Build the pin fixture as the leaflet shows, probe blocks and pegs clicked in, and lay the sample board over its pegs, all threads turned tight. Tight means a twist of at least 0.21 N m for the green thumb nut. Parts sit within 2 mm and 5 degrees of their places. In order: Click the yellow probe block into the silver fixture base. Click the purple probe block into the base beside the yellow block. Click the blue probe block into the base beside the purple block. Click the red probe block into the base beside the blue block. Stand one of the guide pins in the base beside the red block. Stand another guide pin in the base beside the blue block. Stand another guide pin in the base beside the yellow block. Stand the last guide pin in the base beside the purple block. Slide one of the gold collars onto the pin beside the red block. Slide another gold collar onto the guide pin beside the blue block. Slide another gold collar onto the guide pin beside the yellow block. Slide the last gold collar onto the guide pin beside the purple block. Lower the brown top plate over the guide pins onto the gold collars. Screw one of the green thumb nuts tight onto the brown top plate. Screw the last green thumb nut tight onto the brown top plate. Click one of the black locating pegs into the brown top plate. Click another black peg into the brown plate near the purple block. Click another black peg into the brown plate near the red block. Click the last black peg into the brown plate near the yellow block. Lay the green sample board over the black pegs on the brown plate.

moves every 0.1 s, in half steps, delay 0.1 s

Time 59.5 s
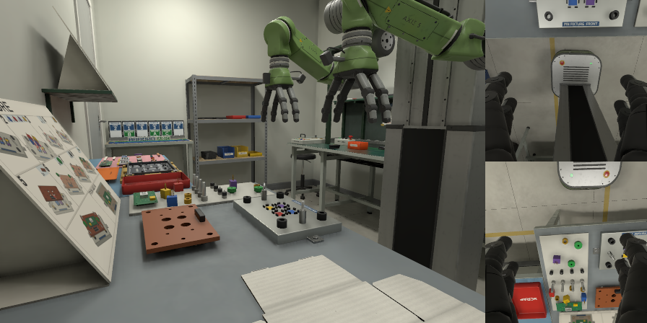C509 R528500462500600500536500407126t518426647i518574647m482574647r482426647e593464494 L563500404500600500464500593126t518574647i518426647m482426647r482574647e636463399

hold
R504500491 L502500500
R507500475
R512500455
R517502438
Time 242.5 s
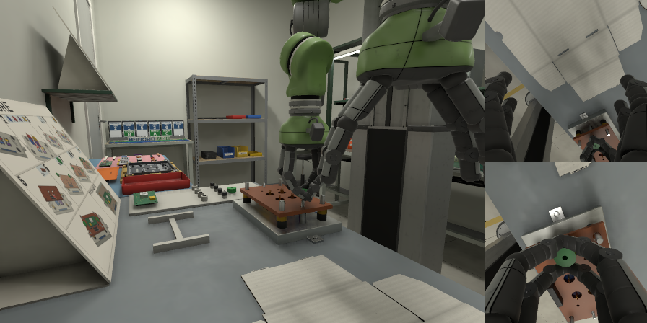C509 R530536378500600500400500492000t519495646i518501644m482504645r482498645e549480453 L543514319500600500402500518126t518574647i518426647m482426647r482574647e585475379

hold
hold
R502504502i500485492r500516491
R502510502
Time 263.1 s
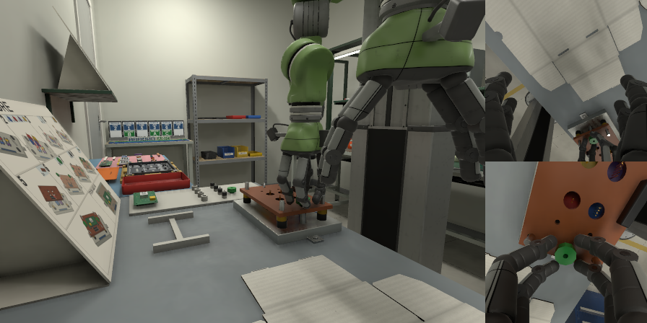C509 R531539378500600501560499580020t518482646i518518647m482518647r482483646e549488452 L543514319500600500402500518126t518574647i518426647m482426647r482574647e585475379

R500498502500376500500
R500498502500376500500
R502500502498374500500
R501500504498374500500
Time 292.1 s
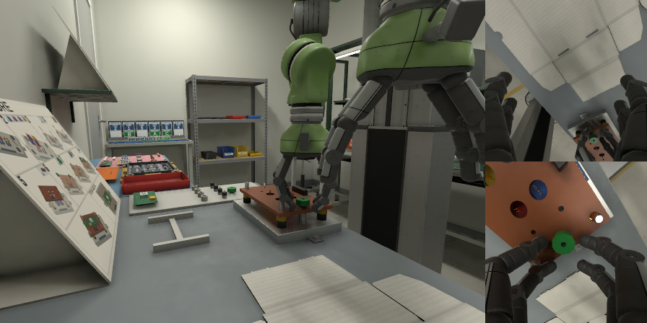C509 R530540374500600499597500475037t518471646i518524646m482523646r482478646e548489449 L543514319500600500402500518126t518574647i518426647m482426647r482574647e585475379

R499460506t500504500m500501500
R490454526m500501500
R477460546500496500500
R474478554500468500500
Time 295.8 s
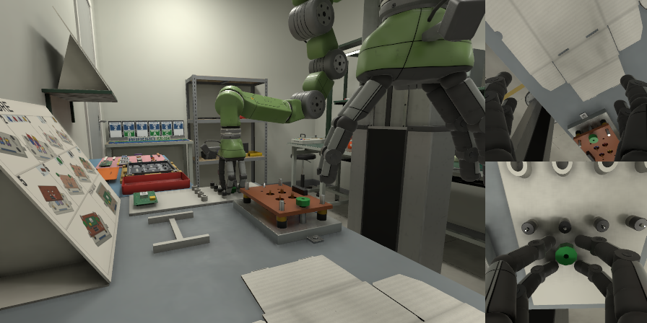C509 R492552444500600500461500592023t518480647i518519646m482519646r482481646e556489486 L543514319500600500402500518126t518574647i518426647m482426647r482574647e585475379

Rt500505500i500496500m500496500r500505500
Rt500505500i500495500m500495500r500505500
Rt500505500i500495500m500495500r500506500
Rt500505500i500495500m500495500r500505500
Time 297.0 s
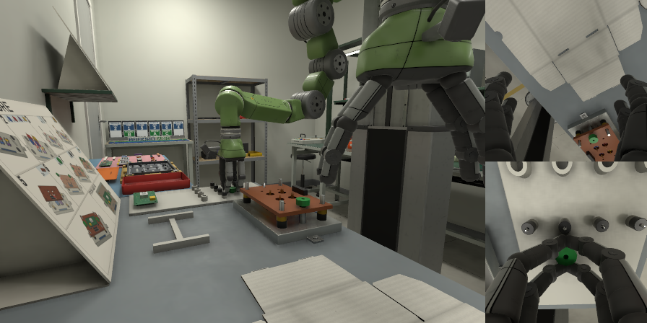C509 R492552444500600500461500592000t519497645i518503645m482503645r482498645e556489486 L543514319500600500402500518126t518574647i518426647m482426647r482574647e585475379

R518458482500490500500
R530454466500472500500
R544454450500450500500
R555454437500432500500
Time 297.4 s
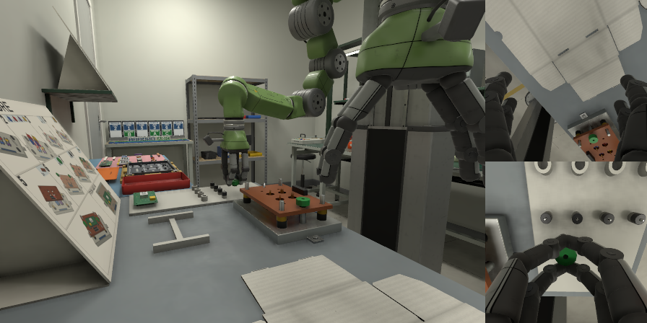C509 R495544440500600500454500589000t520497645i518503645m482503646r482497646e556487487 L543514319500600500402500518126t518574647i518426647m482426647r482574647e585475379

R561456430500422500500
R561460430500420500500
R555468437500430498500
R547480445500446498500
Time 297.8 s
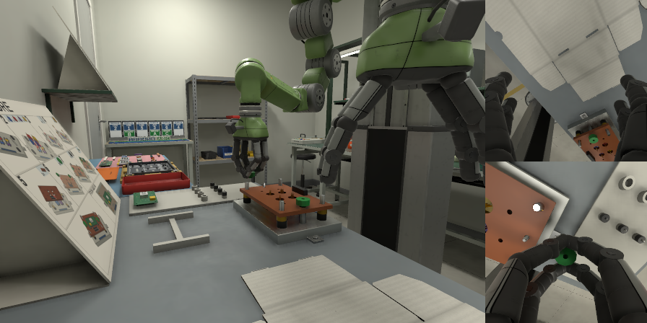C509 R506535426499600500416499554000t520497645i518503645m482503645r482497646e556483485 L543514319500600500402500518126t518574647i518426647m482426647r482574647e585475379

R534498460498468500500
R521518478498486500500
R510524492
hold
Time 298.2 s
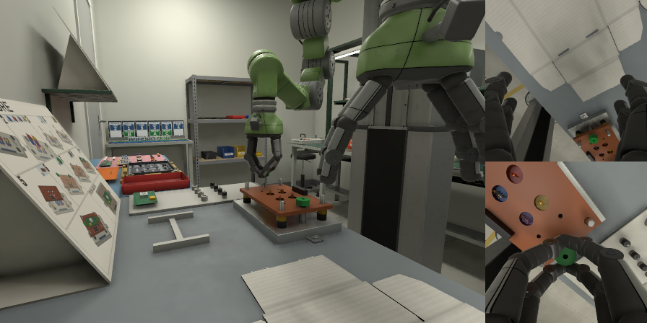C509 R514535417499600501405499530000t520497645i518503645m482503645r482497646e554482482 L543514319500600500402500518126t518574647i518426647m482426647r482574647e585475379

hold
R502498502
hold
Rt499509495i500486492m500486492r500516491
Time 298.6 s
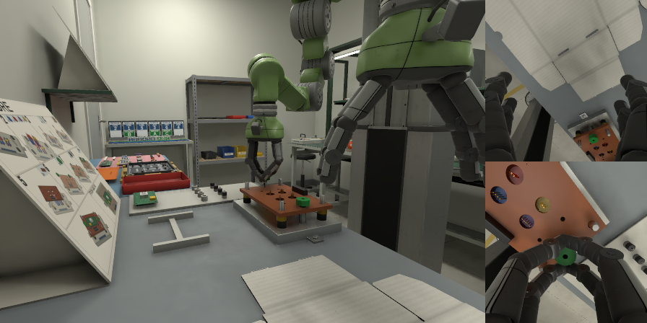C509 R514536417499600500405499530000t520497645i518503645m482503645r482497646e554483482 L543514319500600500402500518126t518574647i518426647m482426647r482574647e585475379

hold
Rt498508496i500488494m500488494r500514493
hold
R500500502
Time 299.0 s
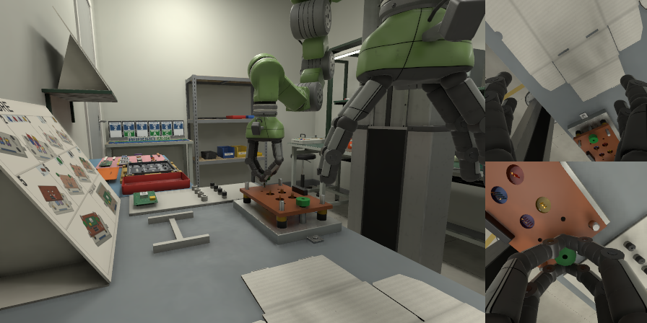C509 R514536417499600500405499530000t520497645i518503645m482502645r482496646e554483482 L543514319500600500402500518126t518574647i518426647m482426647r482574647e585475379

R500502502
R500502502i500487494m500487494r500515492
Rt499509496
Ri500486493m500487493
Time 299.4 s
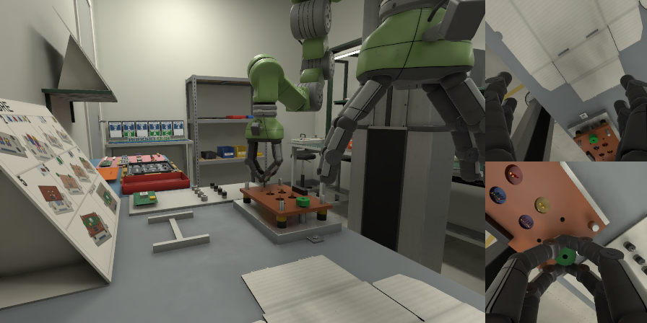C509 R514537417499600500405499530000t520497646i518503645m482502645r482496646e554483482 L543514319500600500402500518126t518574647i518426647m482426647r482574647e585475379

Ri500488494m500488494r500514493
Rt499507496i500490495m500490495r500513494
Ri500489495
hold
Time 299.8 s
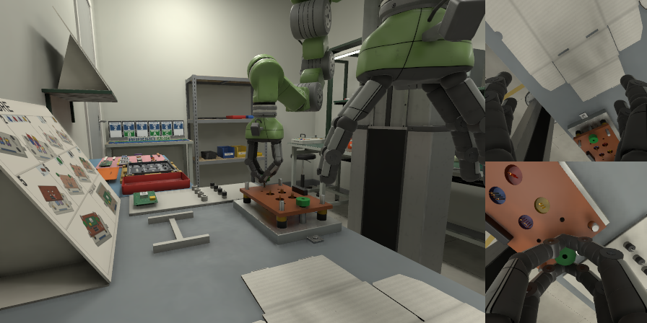C509 R514537417499600500405499530000t520497646i518503646m482502645r482496647e554483482 L543514319500600500402500518126t518574647i518426647m482426647r482574647e585475379

Rt498509496i500486493m500487493r500516491
hold
R500500502i500487493r500515492
R499502504t499508496i500488494m500489495r500514493
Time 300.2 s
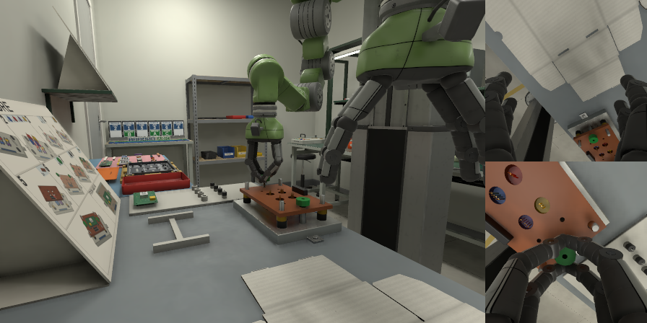C509 R514537417499600500405499530000t520497646i518503646m482502645r482496646e554483482 L543514319500600500402500518126t518574647i518426647m482426647r482574647e585475379

Ri500489494
R502504502r500514493
R502504502i500488494
R502504502t498509496i500487494m500488494r500516492
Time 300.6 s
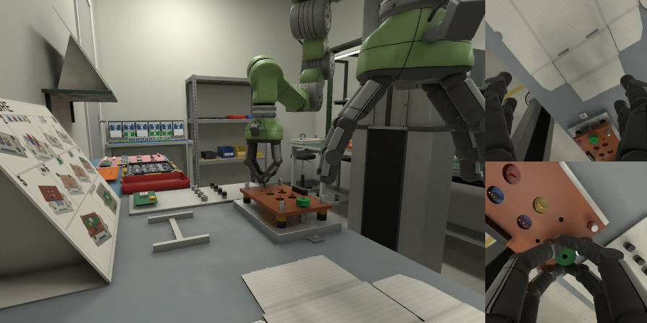C509 R514537417499600500405499530000t520497646i518503646m482502645r482496647e554483482 L543514319500600500402500518126t518574647i518426647m482426647r482574647e585475379

R500504502
R500504502t499507496i500489494m500490495r500513493
R502504502t499505497i500492496m500493497r500510495
R502502502t499506497i500489495m500491496r500512494
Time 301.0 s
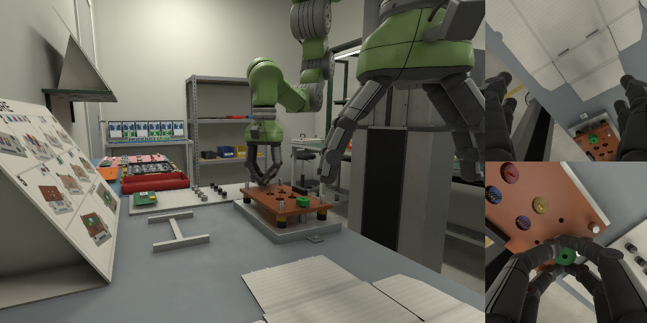C509 R514539417499600500404499530000t520497646i518504646m482502645r482495647e554484482 L543514319500600500402500518126t518574647i518426647m482426647r482574647e585475379

R502502502t498511495i500484492m500485492r500518491
R500504502t498506497i500490495m500491495r500512494
Rt498504498i500493497m500494497r500509496
R502502502
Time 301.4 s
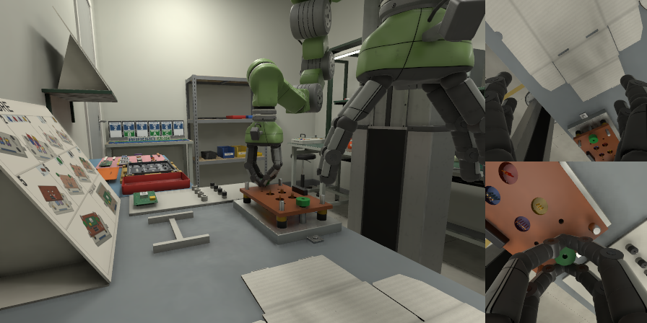C509 R514539417499600500404499530000t520497646i518503646m482501645r482495647e554484482 L543514319500600500402500518126t518574647i518426647m482426647r482574647e585475379

Rt499508496i500488494m500490495r500514493
hold
Rt499509496i500487493m500488494r500515492
R502502502500512500500t499510495i500484492m500486493r500518491
R502502502500534500500r500517491
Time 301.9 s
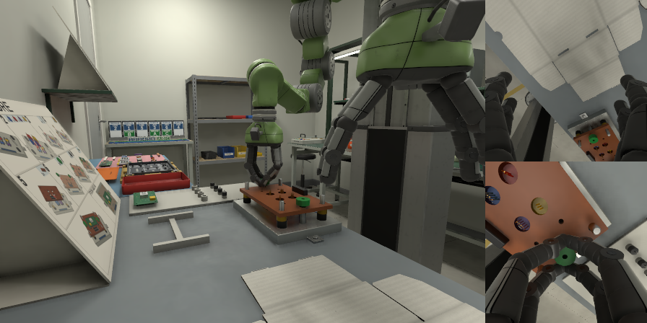C509 R514539417499600500405499530000t520497646i518504646m482502645r482495647e554484482 L543514319500600500402500518126t518574647i518426647m482426647r482574647e584475379

R502502502500564500500t498509496i500487494m500488495r500515493
R502502502500596500500r500514493
R502502502500618500500t498508496i500488495m500490495r500513494
R502502502500626500500t499506497i500492497m500494497r500509496
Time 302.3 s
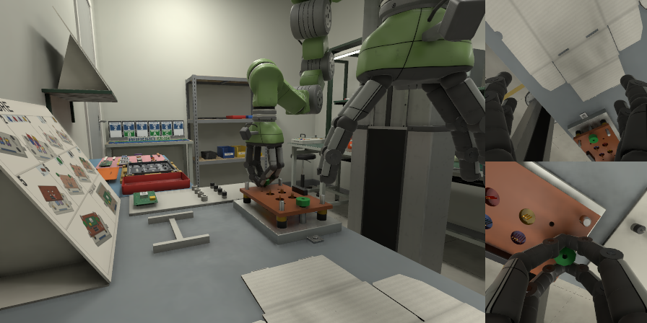C509 R514539417499600500425499566000t520497646i518503646m482502646r482496647e554485482 L543514319500600500402500518126t518574647i518426647m482426647r482574647e584475379

R500502502500626500500
R500502502500626500500t499507497i500491496m500492496r500510495
R500502502500626500500i500490495m500491496r500510495
R500502502500626500500
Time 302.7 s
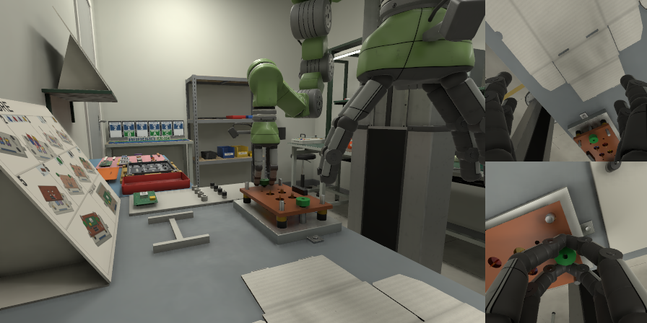C509 R514539417500600500515500599000t520496647i518503646m482503646r482497646e554490481 L543514319500600500402500518126t518574647i518426647m482426647r482574647e585475379

R500502502500626500500i500491496r500509496
R500502502500626500500t499514493i500481490m500481490r500520489
R500502502500626500500t499506497i500492496m500492496r500508496
R499502504500626500500t498504498i500494497m500494497r500506497
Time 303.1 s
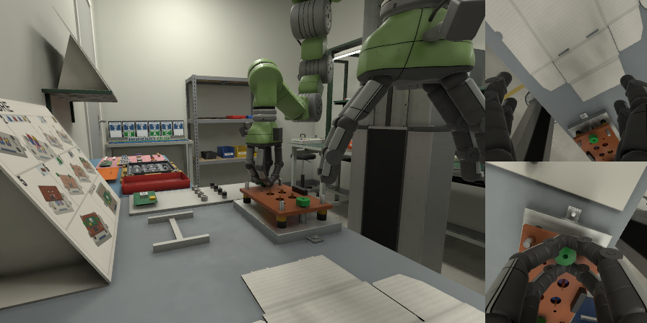C509 R514539417500600500580500559000t520497646i518503646m482503646r482497646e554492481 L543514319500600500402500518126t518574647i518426647m482426647r482574647e585475379

R499502504500626500500t498513493i500481490m500481490r500520489
R499502504500626500500i500481490
R499500504500626500500
R499500504500626500500
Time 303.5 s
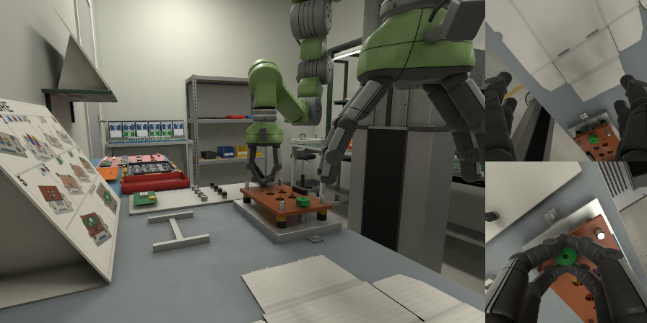C509 R514539416500600500597500475000t520497646i518503646m482503646r482498646e553495481 L543514319500600500402500518126t518574647i518426647m482426647r482574647e585475379

R501502504500626500500t499505498i500493497m500493497r500506497
R501502504500626500500t499504498
R501500504500626500500t499513493i500481489m500480489r500519489
R501500504500624500500
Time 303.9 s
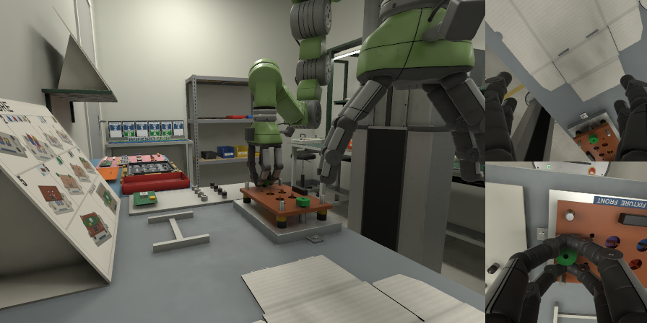C509 R514539416499600500541500409000t520497646i518504646m482504646r482498646e553498480 L543514319500600500402500518126t518574647i518426647m482426647r482574647e584475379

R501502504498624500500
R501500504498626500500
R501500504500626500500t498506497i500490496m500490495r500509495
R503500505500626498500t498513493i500481490m500480489r500519489
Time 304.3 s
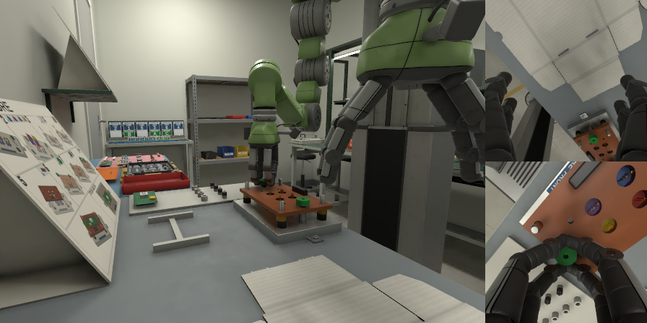C509 R514539417499600499455499411000t520497646i518503646m482504646r482498646e553500480 L543514319500600500402500518126t518574647i518426647m482426647r482574647e585475379

R503500505500600500500
R501500504500552500500t499507497i500488495m500488495r500510495
Ri500489495m500489495
Rt499513493i500481489m500480489r500519489
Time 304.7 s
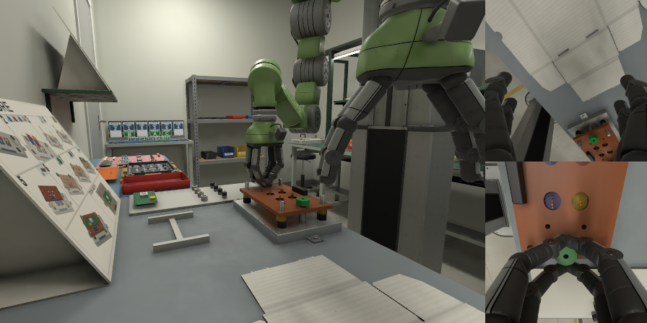C509 R514539417499600500409500459000t520497646i518504646m482503646r482498646e552501479 L543514319500600500402500518126t518574647i518426647m482426647r482574647e585475379

Ri500481489
R503500503500496500500t498511494i500483491m500483491r500517491
R502500502500492500500t499500498i500495496m500495496r500504496
R501500504500480500500t499489501i500509500m500509500r500490500
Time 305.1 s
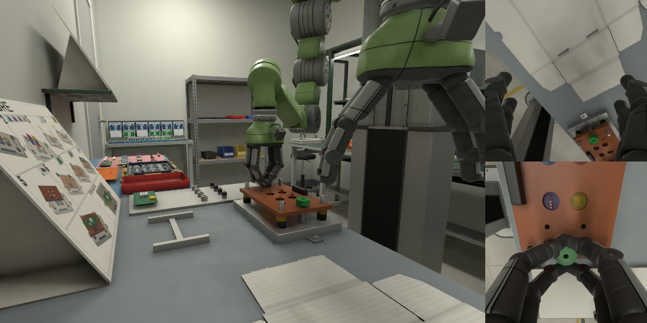C509 R514539417499600500409500459000t520498646i518504646m482503646r482498646e552501479 L543514319500600500402500518126t518574647i518426647m482426647r482574647e585475379

R503500505498462500500t499485501i500514501m500514501r500485501
R503498505498434500500t498484502i500515502m500517502r500484502
R502498502500404500500t499492500i500513501m500514501r500489501
R500498500500384500500t500498500i500505500m500505500r500497500
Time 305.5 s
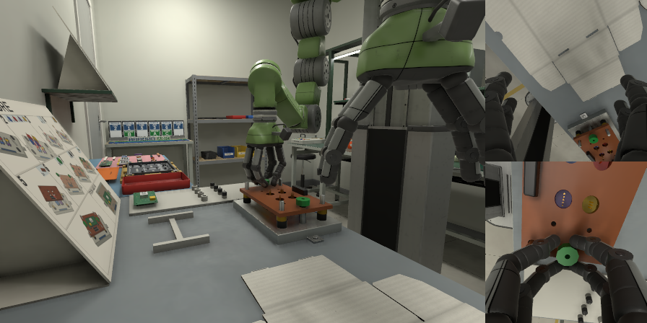C509 R514540417500600500423500436015t519484647i518515646m482514646r482485647e553501480 L543514319500600500402500518126t518574647i518426647m482426647r482574647e585475379

R500500502500376500500t500501500i500500499m500499500
R500500502500376500500i500498500
R502500502500376500500t500501500
R502498502500376500500
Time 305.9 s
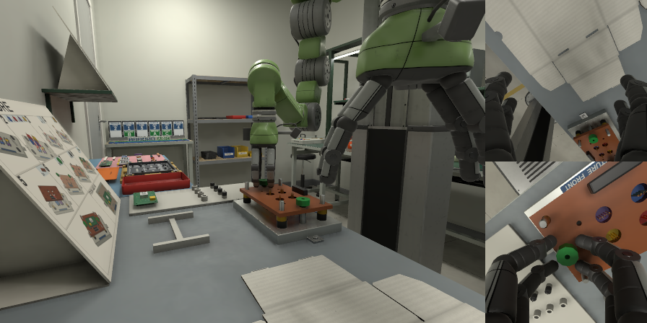C509 R514540417500600500497500400021t518482647i518519646m482518646r482482647e553499480 L543514319500600500402500518126t518574647i518426647m482426647r482574647e585475379

R502498502500376500500i500499500
R502498502500376500500
R502500500500376500500
R502500500500376500500
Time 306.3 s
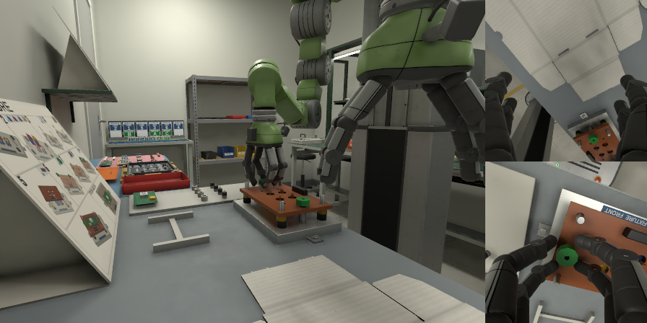C509 R514540417500600500576500435019t518482647i518518646m482517646r482482647e553497480 L543514319500600500402500518126t518574647i518426647m482426647r482574647e585475379

R502500502500376500500
R502498502498378500500
R502498502498378500500
R500498502500376502500
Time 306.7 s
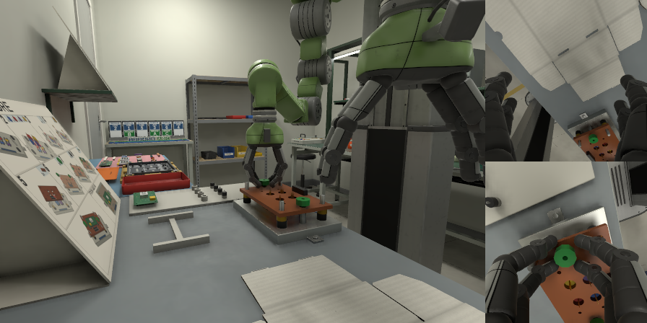C509 R514540417501600501599499517019t518482647i518518646m482517646r482482647e553494481 L543514319500600500402500518126t518574647i518426647m482426647r482574647e585475379

R502500502500376502500
R502500502500376500500
R502498502500376500500
R502498502500376500500
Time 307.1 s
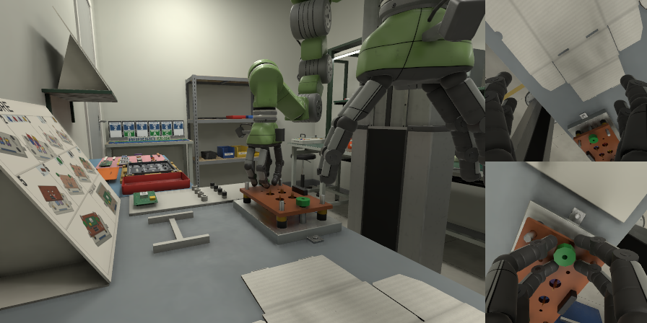C509 R514540417500600501550500587019t518482647i518518646m482517646r482482647e554492481 L543514319500600500402500518126t518574647i518426647m482426647r482574647e585475379

R502498502498376500500
R502500502500376500500
R502500502500378500500
R502498502500378500500
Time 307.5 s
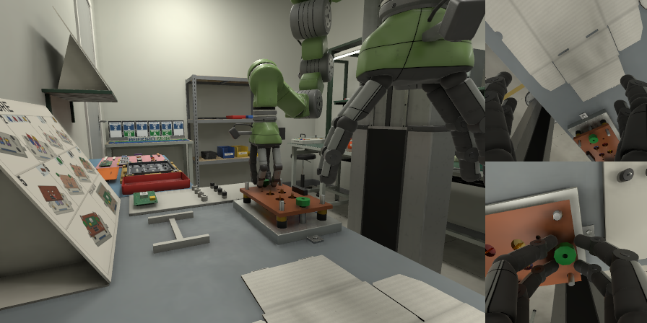C509 R514540417500600500464499593019t518482647i518518646m482517646r482482647e554488482 L543514319500600500402500518126t518574647i518426647m482426647r482574647e585475379

R502498502500376500500
R502500502498402500500
R502500502498450500500
R500498502500486500500
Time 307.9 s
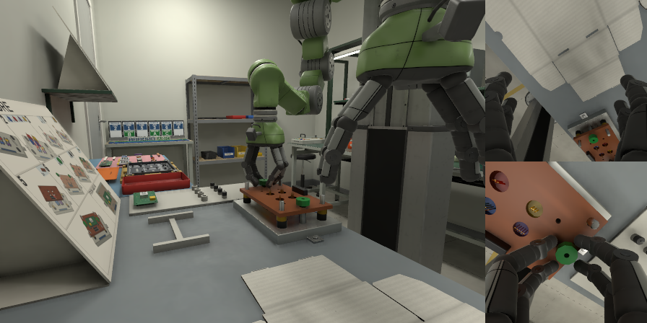C509 R514540417500600500406500534019t518482647i518518646m482517646r482482647e555485483 L543514319500600500402500518126t518574647i518426647m482426647r482574647e585475379

hold
hold
Rt500505500i500495500m500495500r500505500
R502500502500502500500
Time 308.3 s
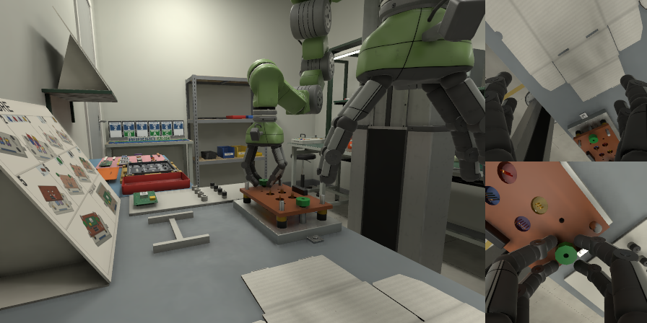C509 R514540417500600500405500532019t518482647i518517646m482517646r482482647e554485482 L543514319500600500402500518126t518574647i518426647m482426647r482574647e585475379

R502500502500504500500t500505500i500495500m500495500r500505500
Rt500505500i500495500m500495500r500506500
R502498502498504500500t500505500i500499500m500495500r500505500
R502500502498506500500t500505500m500495500r500506500
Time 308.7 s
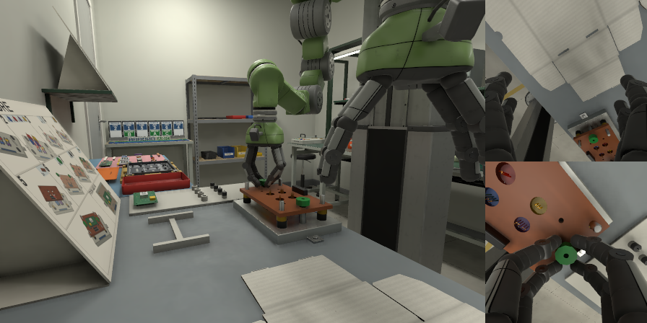C509 R514540417500600500406500533009t518488647i518513647m482512647r482488647e554485482 L543514319500600500402500518126t518574647i518426647m482426647r482574647e585475379

R502500502500508500500t500506500i500501500m500495500r500506500
R502498502500508500500t500504500i500498500m500497500r500503500
R502498502500512500500t500507496i500489496m500492496r500508496
R501500504500518500500t500513494i500481493m500484492r500516492
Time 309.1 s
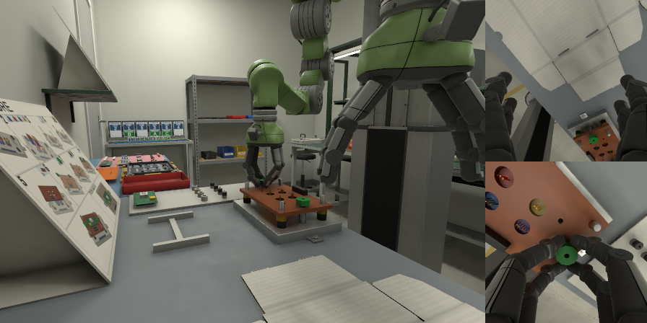C509 R514540417500600500408500539005t519492648i518513647m482507647r482493647e554485482 L543514319500600500402500518126t518574647i518426647m482426647r482574647e585475379

R502500502500532500500t500515492i500479490m500481490r500519490
R501498504500550500500t499514493i500480491m500480490r500520490
R501498504500580500500
R501498504500606500500i500482491
